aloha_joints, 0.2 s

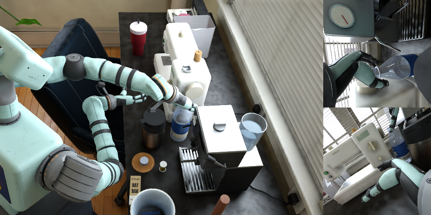R joints 41 -2 -46 84 89 104 -54, 582 2 117, 95 23 -19, 24 -97 0, 81, tips 12 -10 103, 17 89 104, 4 90 105. L joints 107 -5 -73 44 71 -63 16, 588 -242 201, 55 23 -81, -32 94 5, 50, tips 13 -8 105, 17 -71 105, 3 -70 105. Torso joints 193. Camera -102 -584 1082, 54 35 -77, 62 -78 8
[1.864, -0.096, -1.270, 0.773, 1.236, -1.106, 0.275, 0.63, 0.013, -0.008, 0.105, 0.017, -0.071, 0.105, 0.003, -0.070, 0.105, 0.721, -0.027, -0.798, 1.465, 1.546, 1.810, -0.937, 1.00, 0.012, -0.010, 0.103, 0.017, 0.089, 0.104, 0.004, 0.090, 0.105, 0.193]

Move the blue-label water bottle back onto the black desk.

[1.888, -0.085, -1.283, 0.783, 1.266, -1.112, 0.283, 0.62, 0.013, -0.008, 0.105, 0.017, -0.070, 0.105, 0.003, -0.071, 0.105, 0.721, -0.027, -0.797, 1.468, 1.544, 1.811, -0.941, 1.00, 0.013, -0.010, 0.103, 0.017, 0.089, 0.103, 0.004, 0.090, 0.105, 0.193]
